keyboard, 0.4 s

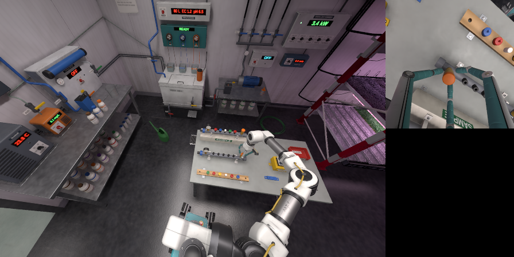R 423 1028 489, 0 100 0, -100 0 6, 40, tips 0 -27 199, 23 11 199, -23 15 199. Base. Camera 1122, 0 80 60, 100 1 0

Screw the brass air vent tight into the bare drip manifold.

> d2 w1 x9 thumb 0 6 0 index -4 0 0 middle 4 -3 0
